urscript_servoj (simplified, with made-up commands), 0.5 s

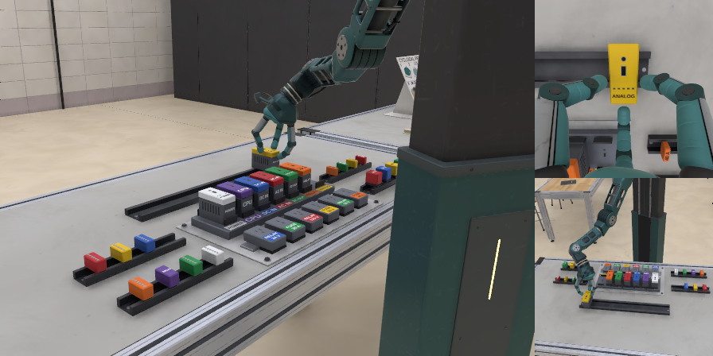R joints 3 32 47 50 -76 70, 594 74 880, 23 13 -96, 2 -99 -13, 48, tips 0 -33 152, 28 16 153, -28 16 153. Torso joints 811. Base. Camera -704 554 1245, 89 -32 -31, -33 -94 2
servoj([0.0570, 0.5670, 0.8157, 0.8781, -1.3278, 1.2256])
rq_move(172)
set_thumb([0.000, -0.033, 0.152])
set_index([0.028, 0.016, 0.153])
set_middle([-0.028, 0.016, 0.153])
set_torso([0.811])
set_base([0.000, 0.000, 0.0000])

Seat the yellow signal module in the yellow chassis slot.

servoj([0.0557, 0.5928, 0.7173, 0.8949, -1.2799, 1.1667])
rq_move(226)
set_thumb([0.000, 0.009, 0.129])
set_index([-0.020, -0.012, 0.115])
set_middle([0.019, -0.011, 0.118])
set_base([0.000, 0.000, 0.0002])
